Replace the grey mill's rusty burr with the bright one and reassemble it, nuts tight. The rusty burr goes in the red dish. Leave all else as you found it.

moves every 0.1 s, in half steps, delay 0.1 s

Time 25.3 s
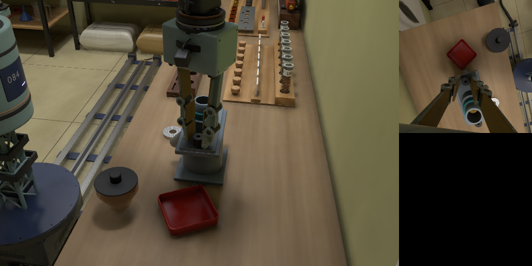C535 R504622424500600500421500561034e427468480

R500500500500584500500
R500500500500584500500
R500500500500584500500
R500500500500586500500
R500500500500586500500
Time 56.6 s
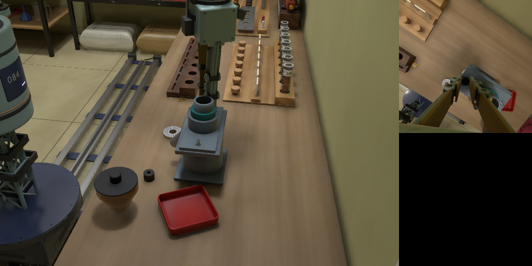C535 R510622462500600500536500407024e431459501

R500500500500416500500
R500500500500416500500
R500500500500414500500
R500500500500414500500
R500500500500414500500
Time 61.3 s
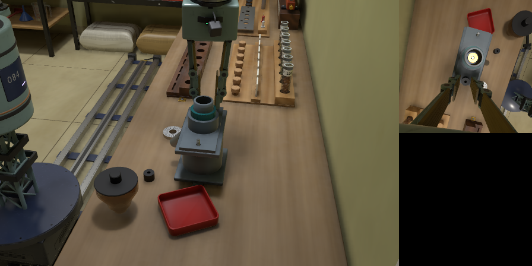C535 R510622462500600500401500511034e431459501

R500500500500586500500
R500500500500584500500
R500500500500584500500
R500500500500586500500
R500500502500586500500
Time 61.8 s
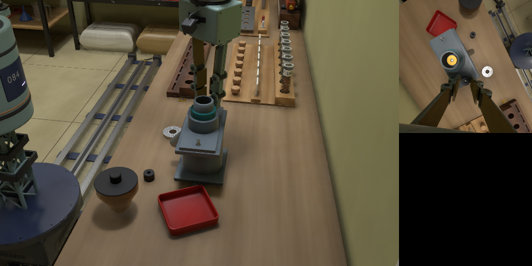C535 R510622462500600500436500577034e431459501

R500500502500586500500
R500500500500584500500
R500500500500584500500
R500500500500584500500
R500500500500586500500
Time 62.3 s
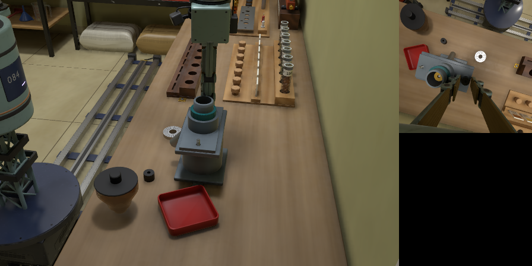C535 R510622462500600500508500600034e431459501

R500500500500586500500
R500500500500586500500
R500500500500584500500
R500500500500584500500
R500500500500584500500
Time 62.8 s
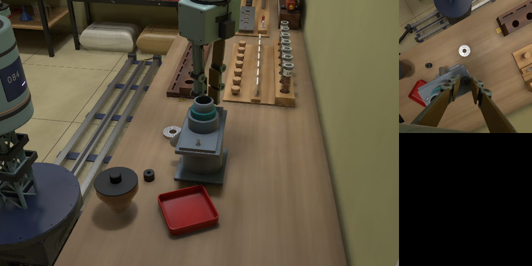C535 R510622462500600500575500566034e431459501

R500500500500586500500
R500500500500586500500
R500500500500584500500
R500500500500584500500
R500500500500586500500
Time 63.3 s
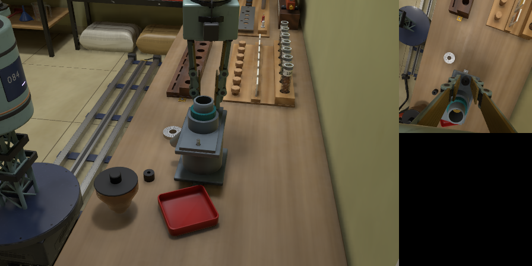C535 R510622462500600500600500495034e431459501

R500500500500586500500
R500500500500584500500
R500500500500584500500
R500500500500584500500
R500500500500586500500
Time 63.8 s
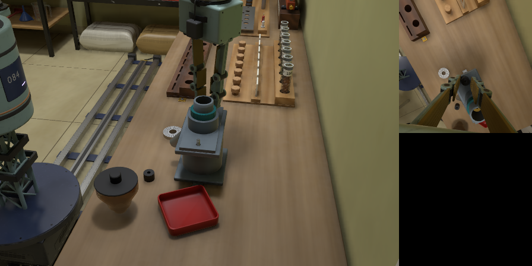C535 R510622462500600500568500427034e431459501

R500500500500586500500
R500500500500586500500
R500500500500584500500
R500500500500578500465
R502500500500550500500
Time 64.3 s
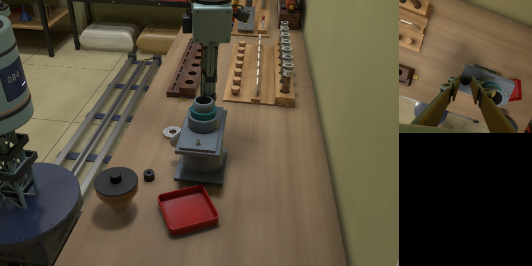C535 R510622462500600500498500400034e431459501

R502498500500520500500
hold
hold
hold
hold
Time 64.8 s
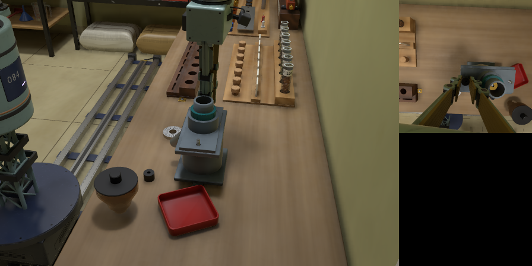C535 R510622462500600500475500403024e431460501

hold
R500498500500466500500
R500498500500432500500
R500498500500416500500
R500498500500414500500
R500498500500414498500
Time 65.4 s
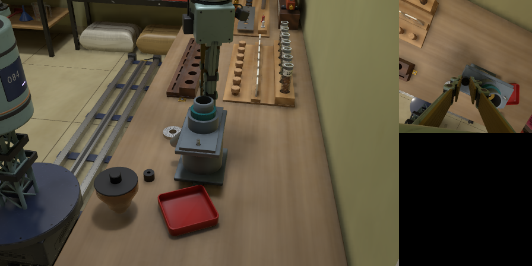C535 R510622462499600500521500402024e431459501

R500498500500416498500
R500498500500416500500
R500498500498416500500
R500498500498414500500
R500498500500414500500
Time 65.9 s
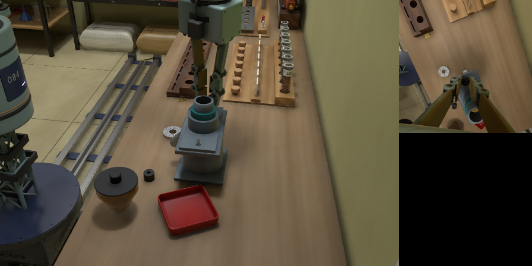C535 R510622462500600500583500445024e431459501

R500500500500414500500
R500500500500416500500
R500500500500414500500
R502500498500414500500
R502500498500414500500
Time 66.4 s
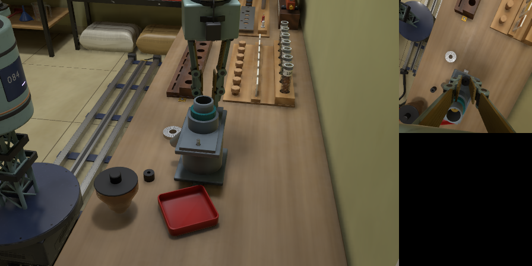C535 R510622462500600500598500519024e431459501

R502500500500416500500
R502500500500416500500
R502500500500416500500
R502500500500414500500
R502500500500414498500
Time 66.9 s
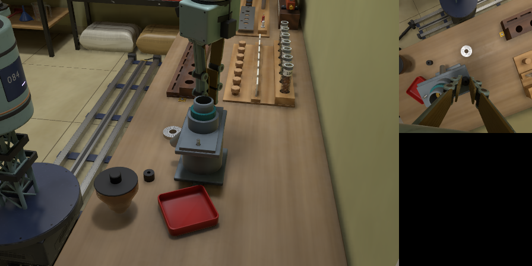C535 R509622462500600500558500582024e431459501

R502500500500414498500
R502500500500416500500
R502500500500416500500
R502500500500414500500
R502500500500414498500
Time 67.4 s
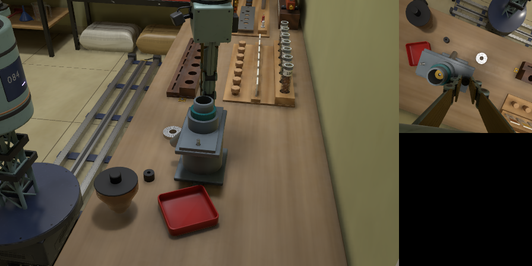C535 R509622462500600500485500599024e431459501

R502500500500414500500
R502500500500416500500
R502500500502416500500
R502500500502414500500
R502500502500414500500
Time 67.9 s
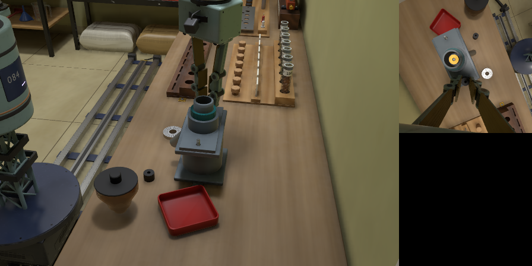C535 R510622462500600500420500560024e431459501

R502500502500414500500
R502500502500416500500
R502500500502416500500
R502500502500414500500
R500500502500414500500
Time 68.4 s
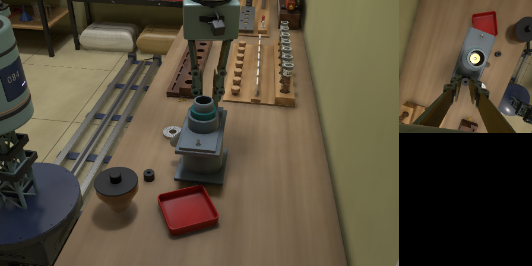C535 R510622462500600500401500487024e431459501

R500500502500416500500
R500500502502416500500
R500500502502420500510
R500500502500448500500
hold
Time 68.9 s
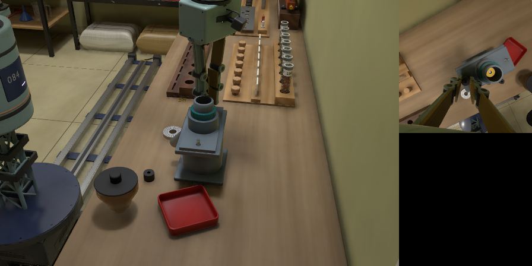C535 R510622462500600500435500424026e431459501

R500500500
hold
hold
hold
R500500500500534500500
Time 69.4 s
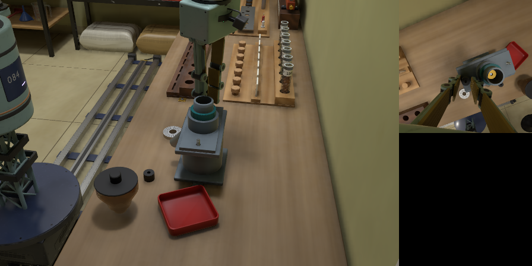C535 R510622462500600500438500422034e431459501

R500500500500568500500
R500500500500584500500
R500500500500586500500
R500500500500586500500
R500500500500586500500
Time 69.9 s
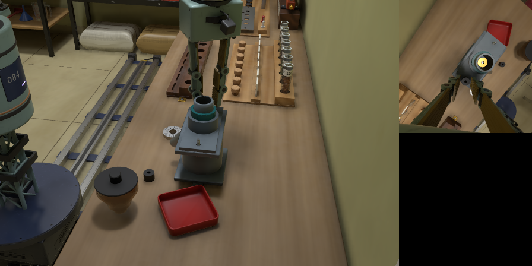C535 R510622462500600500404500473034e431459501

R500500500500584500500
R500500500500584500500
R500500500500584500500
R500500500500586500500
R500500500500586500500
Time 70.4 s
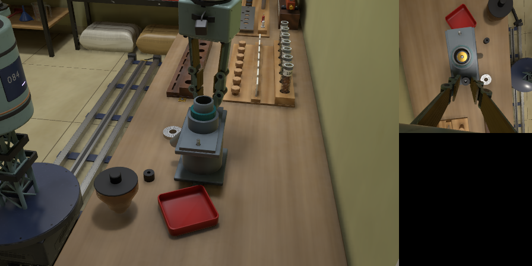C535 R510622462500600500412500547034e431459501

R500500500500586500500
R500500500500584500500
R500500500500584500500
R500500500500584500500
R500500500500586500500
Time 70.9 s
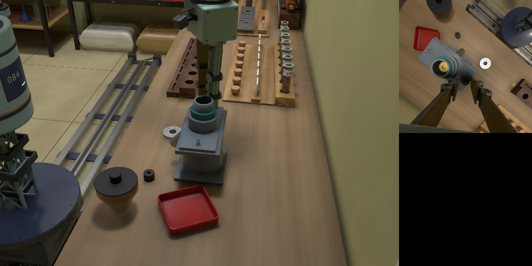C535 R510622462500600500470500595034e431459501

R500500500500586500500
R500500500500586500500
R500500500500584500500
R500500500500584500500
R500500500500584500500
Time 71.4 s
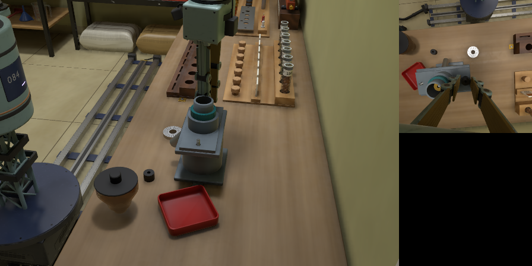C535 R510622462500600500545500589034e430459501

R500500500500584500500
R500500500500586500500
R500500500500586500500
R500500500500584500500
R500500500500584500500
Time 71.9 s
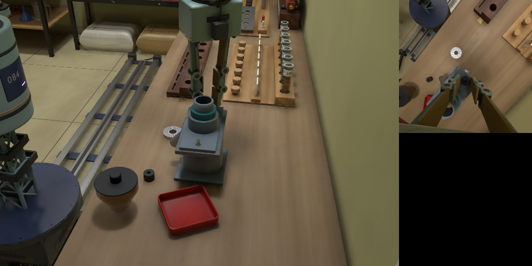C535 R510622462500600500595500533034e431459501

R500500500500586500500
R500500500500586500500
R500500500500584500500
R500500500500584500500
R500500500500584500500
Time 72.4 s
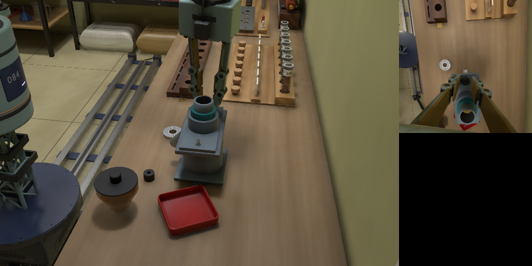C535 R510622462500600500591500458034e431459501

R500500500500584500500
R500500500500586500500
R500500500500586500500
R500500500500584500500
R500500500500584500500
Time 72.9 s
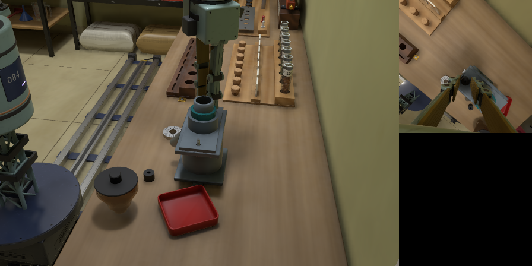C535 R510622462500600500536500407034e431459501

R500500500500586500500
R500500500500580500465
R500500500500550500500
R500498500500518500500
hold
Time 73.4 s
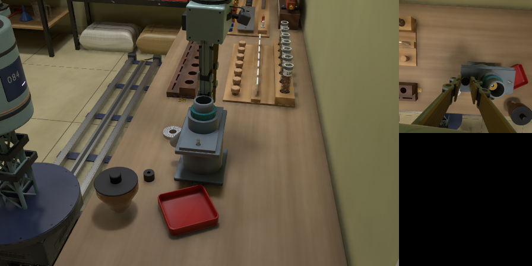C535 R510622462500600500475500403024e431459501

hold
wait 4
R500496500
hold
hold
R500492500500484500500
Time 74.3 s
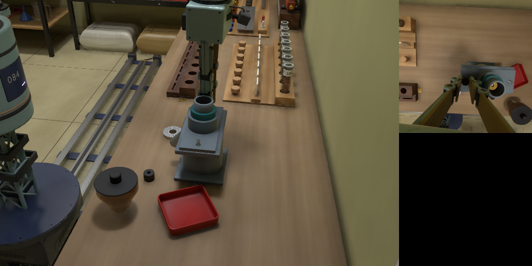C535 R510622462500600500476500403023e431459501

R500490500500466500500
R500490500500444500500
R500490500500426500500
R500490500500416500500
R500490500500416498500
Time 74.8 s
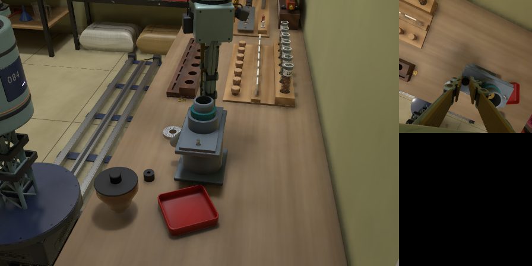C535 R510622462499600500520500402023e431459501

R500490500500416498500
R500490500500416500500
R500490500500416500500
R500490500500416500500
R500490500500416500500
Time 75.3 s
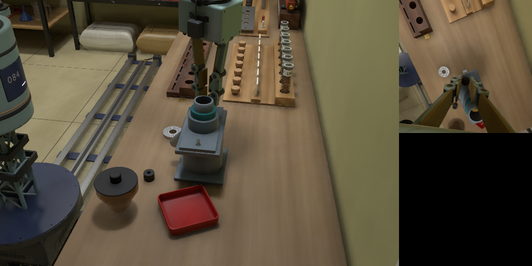C535 R510622462500600500582500443023e430459501

R500490500500416500500
R500490500500416500500
R500490500500416500500
R500490500500414500500
R500490500500414500500
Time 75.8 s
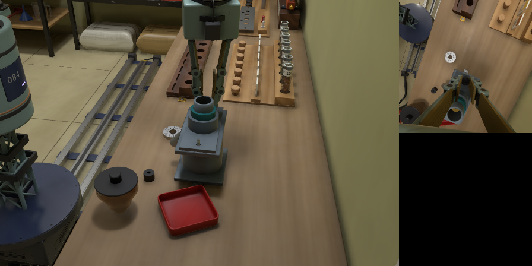C535 R510622462500600500599500516023e430459501

R500490500500416500500
R500490500500416500500
R500490500500416500500
R500490500500416498500
R500490500500416498500
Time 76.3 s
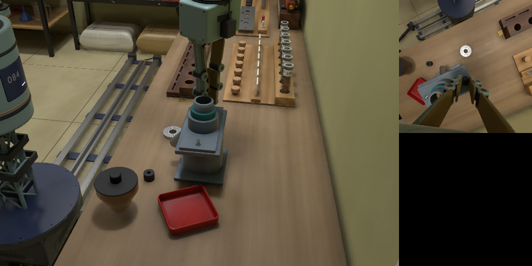C535 R510622462500600500560500580023e431459501

R500490500500416500500
R500490500500416500500
R500490500500416500500
R500490500500416498500
R500490500500416500500
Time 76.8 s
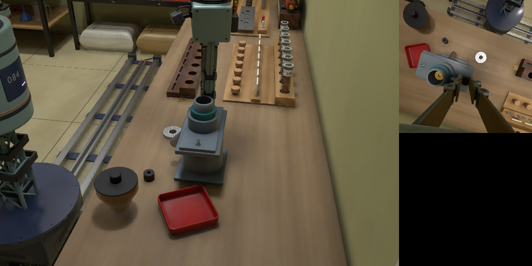C535 R510622462500600500489500599023e431459501

R500490500500416500500
R500498500500416500500
R498504500500416500500
R498502500500422500500
R500500500500450500500
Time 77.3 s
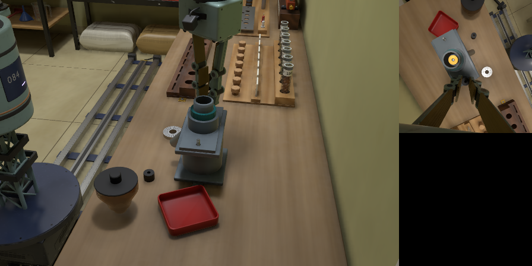C535 R510620462500600500423500564023e430458501

hold
hold
R500500500500500500500
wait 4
R500502500
hold
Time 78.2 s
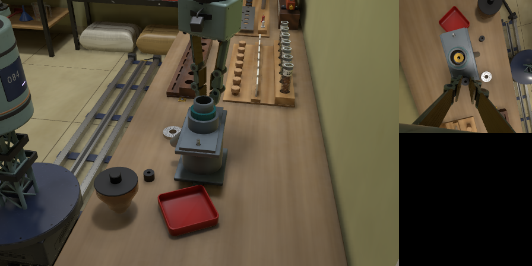C535 R510620462500600500415500552023e430458501

hold
hold
R500484500
R498470504
R497462514500506500500
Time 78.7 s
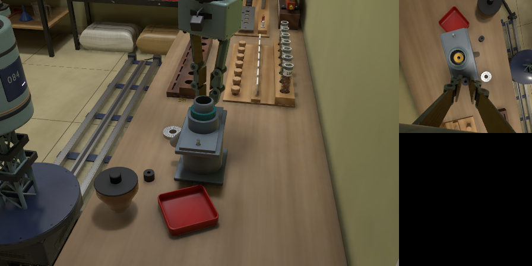C535 R510619462500600500415500552023e430458502

R495472528500514500500
R492498550500518500500
R489524566500518500500
R491548566500518502500
R492564556502518502500
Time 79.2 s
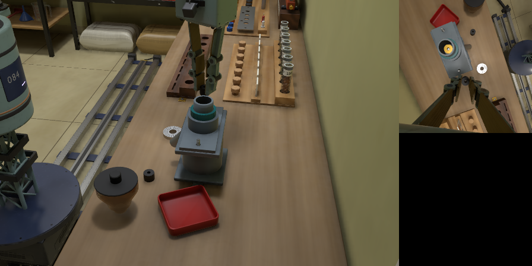C535 R508618473501600499422501563023e427453508

R494584540502518500500
R495596530502518498500
R495602526502518498500
R497598522500518500500
R497580516500518498500
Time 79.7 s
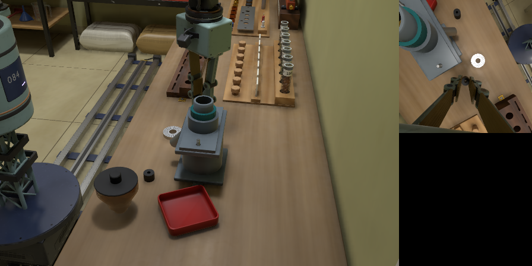C535 R506641482500600500434500575023e437462509

R498562510500516498500
R498538506500514498500
R500524502500510498500
R500510500
R500502500
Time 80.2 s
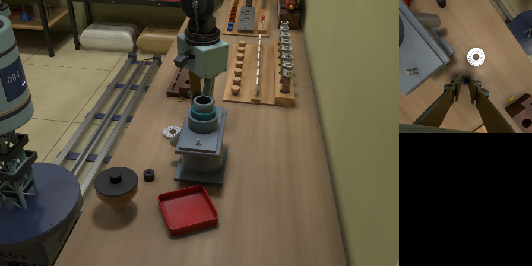C535 R506653484500600500443500582023e444471508

hold
hold
R500502500500500500513
hold
hold
hold
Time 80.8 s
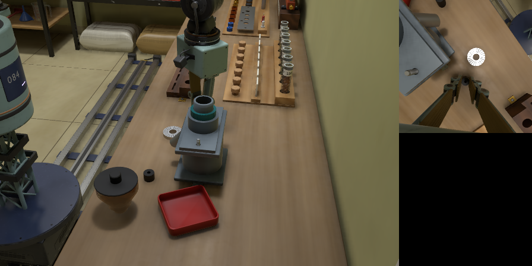C535 R506653484500600500443500582024e444471508

hold
hold
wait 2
R500476500
R500448500500498500500
R500412500500488500500
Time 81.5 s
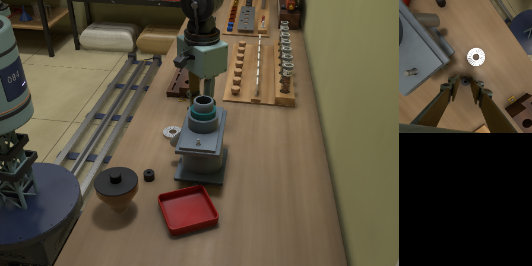C535 R506652484500600500443500582036e444470508

R500396498500478502528
R500384490500470502500
R501386478500470502500
R502400454502470502500
R501416430502470502500
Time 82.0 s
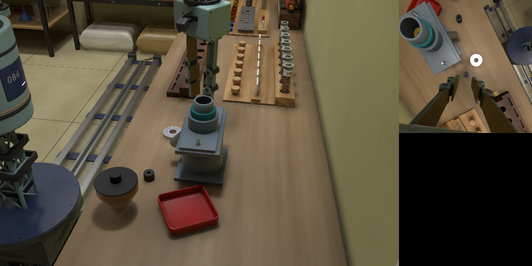C535 R506626482501600499429501570046e431455512

R502434406502470502500
R502446396500470502500
R502452390500470502500
R500454390500470500500
R500468402498470500500
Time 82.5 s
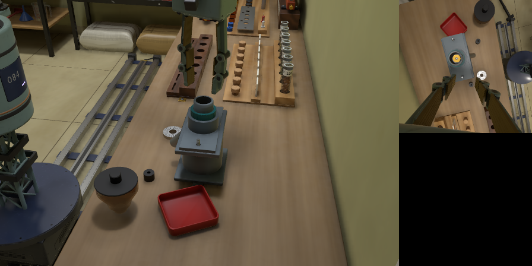C535 R507608460500600501412499548064e424452502

R501488420498470500500
R502516452496470500500
R501536478496472500500
R498540496496476500500
R500532500498484500500
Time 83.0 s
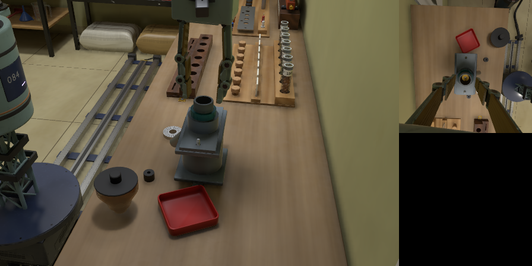C535 R507607443500600501403499523064e423456493

R500516500498492500500
hold
hold
R500500500500500498460
R500500500500500498460
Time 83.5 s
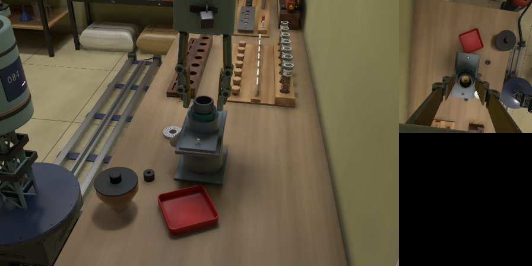C535 R507611443499600500401499516064e425458493

R500500500500500500460
R500500500500500500460
R500500500500500500490
R500500500500500500490
R500500500500500502490
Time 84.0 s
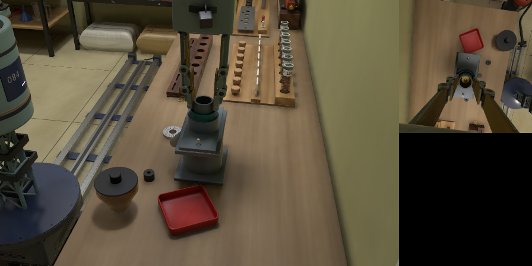C535 R507611443500600500401500516045e425458493

hold
R500500500500500500500
hold
hold
hold
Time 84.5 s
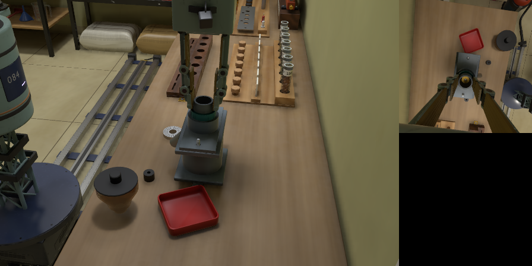C535 R507611443500600500401500516045e425458493

hold
R500484500
R500464500
R500436500
R502420502
R516426513
